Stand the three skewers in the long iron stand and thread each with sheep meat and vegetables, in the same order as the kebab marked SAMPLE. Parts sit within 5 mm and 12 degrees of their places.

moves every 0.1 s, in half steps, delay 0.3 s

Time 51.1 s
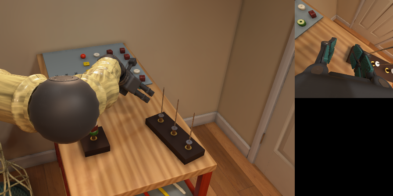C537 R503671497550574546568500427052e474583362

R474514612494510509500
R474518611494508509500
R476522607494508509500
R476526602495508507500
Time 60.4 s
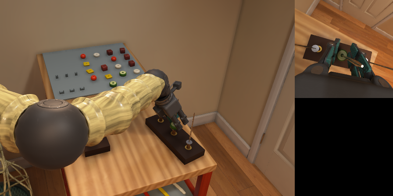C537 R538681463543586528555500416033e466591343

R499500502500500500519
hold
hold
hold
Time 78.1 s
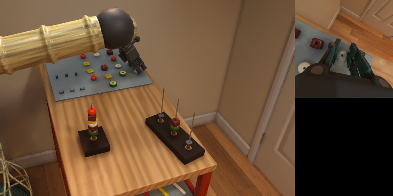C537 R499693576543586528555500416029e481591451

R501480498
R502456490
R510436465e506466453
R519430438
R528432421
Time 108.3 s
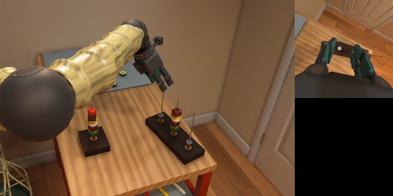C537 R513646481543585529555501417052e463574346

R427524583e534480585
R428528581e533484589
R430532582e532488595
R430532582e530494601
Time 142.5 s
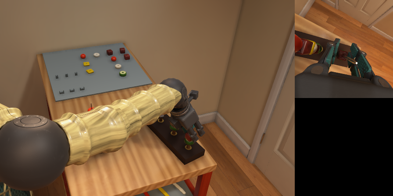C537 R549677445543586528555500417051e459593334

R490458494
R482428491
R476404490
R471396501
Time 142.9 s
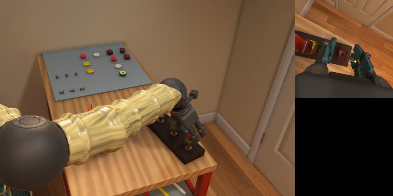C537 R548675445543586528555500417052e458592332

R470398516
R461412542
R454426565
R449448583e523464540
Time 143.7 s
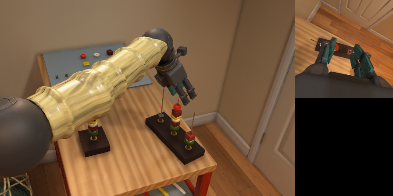C537 R533641458543586528555500416052e457579335

R450508601
R453514600e538476580
R454516598e538482582
R455520598
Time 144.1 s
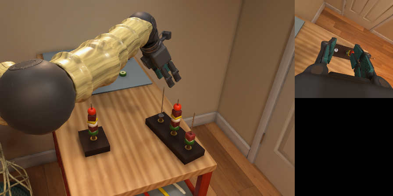C537 R523640479543586527555499416052e464571351

R455522598
R455526598
R455528598
R456532597
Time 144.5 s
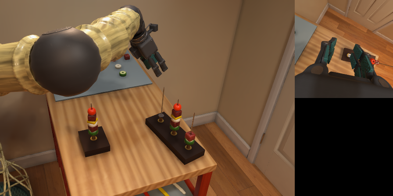C537 R513644500543586527555499416052e472566371

R456534597e524506600
R459532596503500499500
R459534596
R459536596
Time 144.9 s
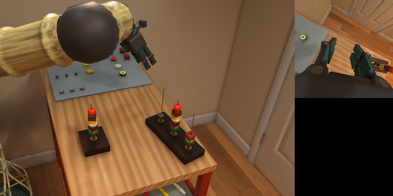C537 R504651521543586527555499416052e478565393

R459538596
R460540594
R460542592
R460542592
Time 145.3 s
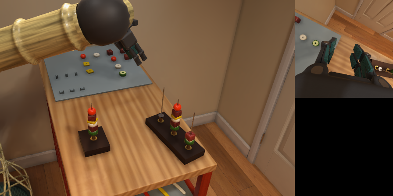C537 R495659542543586528555500416052e480567416

R460544594
R460546592e492538598
R461548590e489544595
R466550583
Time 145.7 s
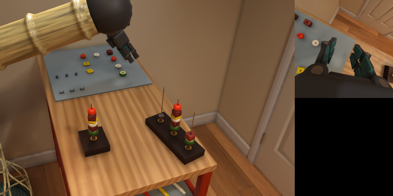C537 R486668562543586528555500416052e479572439

R469548576
R477540556
R485528533
R495514513
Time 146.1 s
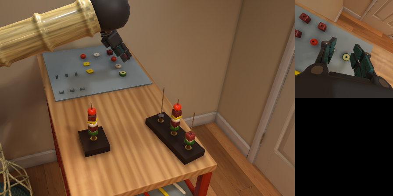C537 R478679580543586528555500416052e476581459

R498504506
hold
hold
R501500498
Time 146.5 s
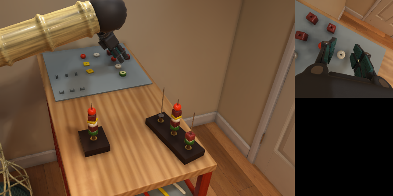C537 R475684587543586528555500416052e475584464

hold
R501500498
R502500496
hold
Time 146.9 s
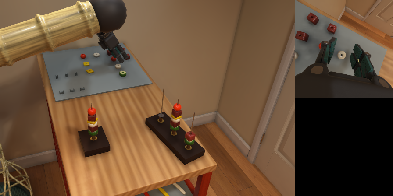C537 R475684587543586528555500416052e475584464

hold
hold
R500514500
R500528500
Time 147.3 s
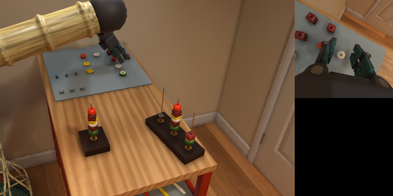C537 R475684587543586528555500416052e475584463

R500536500
R500534500
R498524499
R498514499
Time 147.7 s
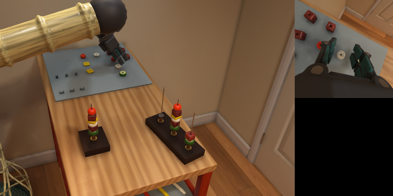C537 R476688587543586528555500416052e476587464

R498508499
hold
R500500500
R500498500500500500475
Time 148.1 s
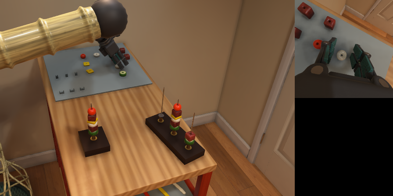C537 R475693587543586528555500416052e476589465

hold
R500500500
hold
hold
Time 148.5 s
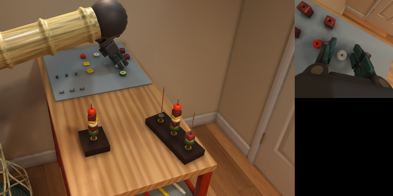C537 R475693587543586528555500416035e476589465

hold
R500502500500500500497
R500502500500500500497
R499502502
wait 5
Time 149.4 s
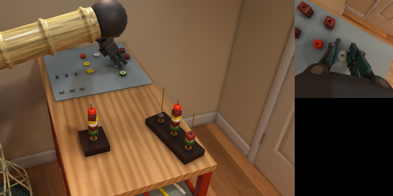C537 R475693587543586528555500416029e476589465

R501482498
R504460491
R519440464
R532432437
R541434420
R543440416
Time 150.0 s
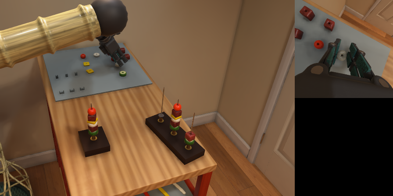C537 R477686584543586528555500416029e476584461

R544446412
R548448409
R549450407
R549454408
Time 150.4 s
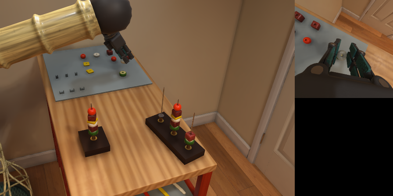C537 R487671563543585529555500417029e480575440

R549456408
R549456407e497486395
R547458405
R549460406
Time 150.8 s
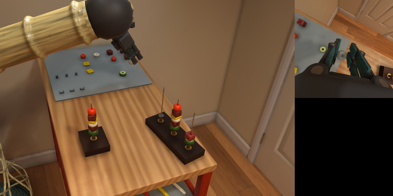C537 R497663546543585529555500417029e481568418

R549462407
R549460407
R547464405
R547466405e477508402
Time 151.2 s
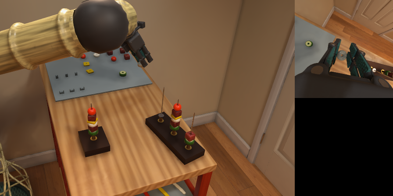C537 R507654526543586529555500416029e478566395

R549468406
R551468406
R550470404
R550472404
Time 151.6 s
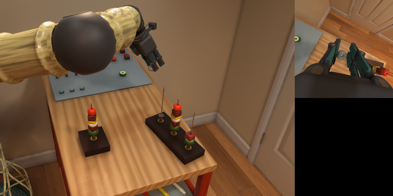C537 R518646505543586529555500417029e473567373

R550476404
R550480404
R551484402e467530426
R551488402e470536431
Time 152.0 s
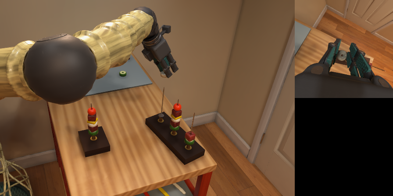C537 R529640484543586529555500416029e466570355

R551496402
R550504404
R545518410
R540530423
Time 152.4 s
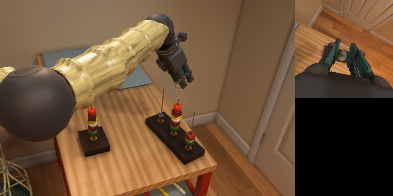C537 R540638462543586529555500416029e460577340

R527534449
R513530473
R503516493
hold
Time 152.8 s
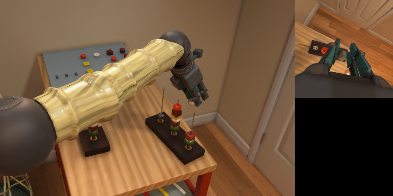C537 R549644446543586529555500417029e455584331

hold
hold
hold
hold
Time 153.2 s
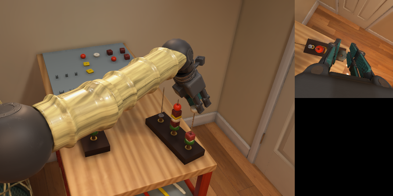C537 R549646445543586528555500416029e455584331

R499496502
R498496504
hold
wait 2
R498508499
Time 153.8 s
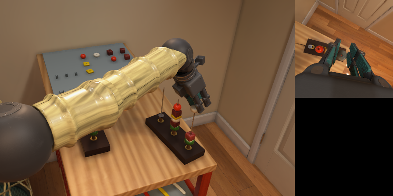C537 R549646445543586528555500416029e455584331

R499518497
R501528498
R500538500
R499560502
R499580502
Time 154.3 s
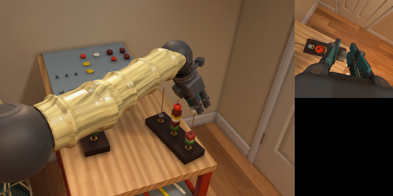C537 R549649445543586528555500416029e455585331

R499580502
R500564500e509524504
R498542499
R497526501
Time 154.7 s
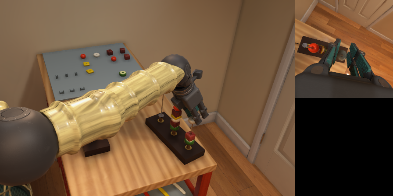C537 R549662445543586528555500416029e457589332

R497510501
hold
hold
hold
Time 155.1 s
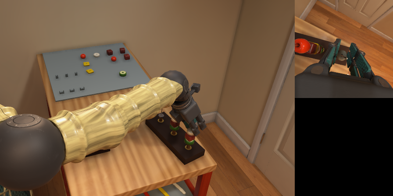C537 R549671445543586528555500416029e458591332

R499500502
R499500502500500500523
hold
hold
hold
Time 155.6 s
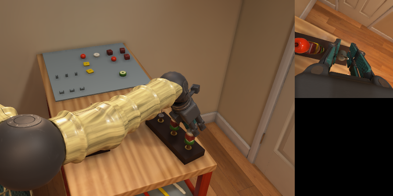C537 R549671445543586528555500416029e458591332

hold
hold
R496486498
R491466496
R483438495
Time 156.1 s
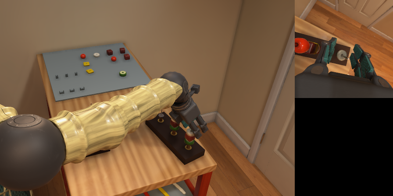C537 R549671445543586528555500416052e458591332

R476412496500498500500
R466402510
R454406529
R443424550
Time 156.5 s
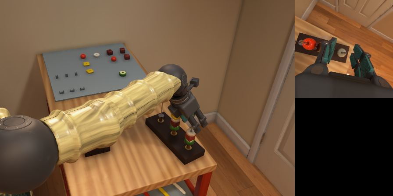C537 R546659444543586529555500417052e454589329

R434444566
R430462577500498500500
R427478583e523472540
R428490585499498502500e527472546
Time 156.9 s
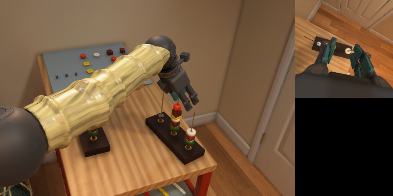C537 R535643453543586529555500417052e454582330

R428498585e529466555
R430504586500498500500e530468558
R430508586e531468562
R432514587500498500500e534472570
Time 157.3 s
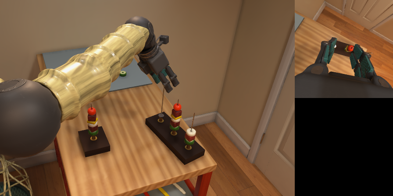C537 R519640470542586529556500417052e459576340

R432518587
R435522586
R433524585500498500500
R435526586
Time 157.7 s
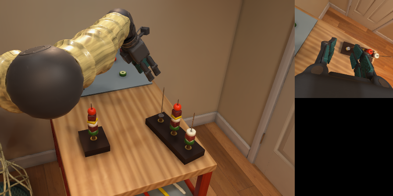C537 R505643489543586529557499418052e466569355

R435528586502498501500
R436528584e529494594
R436532584500498500500e528500600
R437532585500498500500
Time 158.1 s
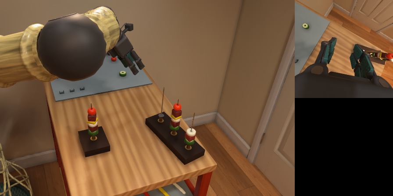C537 R489650509542586529558500418052e473564375

R437534585
R438534583500498500500
R438538583
R440538584502498501500
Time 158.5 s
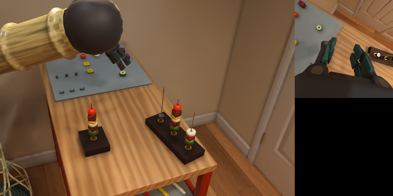C537 R475657528542586529558499419052e478563398

R440540584
R439542581500498500500e503528609
R441544580e498532610
R441546580
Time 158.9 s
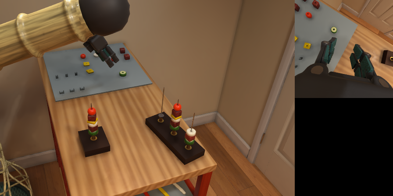C537 R464664543542586530559500419052e479565423

R441546580503498499500
R443548576
R450548570500498500500
R460544555500498500500
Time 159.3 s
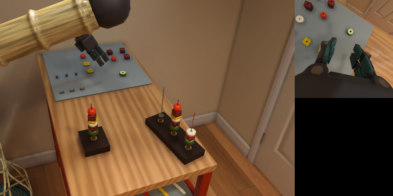C537 R450675563542586530560500420052e478572447

R473532534
R487518516
R496506505
hold
